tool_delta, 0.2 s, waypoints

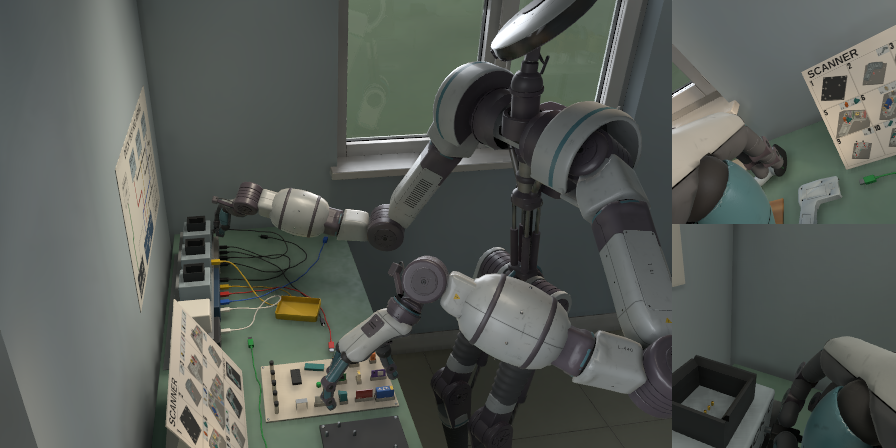R -398 1074 1875, -40 92 0, -19 -9 98, 0, tips 26 45 133, 30 72 135, 9 56 78. L 55 859 911, 0 100 0, 89 0 46, 119, tips 21 13 152, 30 -130 154, 6 -130 154. Base. Camera 1911, 0 49 87, 100 -1 0

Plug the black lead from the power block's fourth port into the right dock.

R507498503500500501501t502517491i501482489m500500500 L500500501t500500500m500500500 B500500500
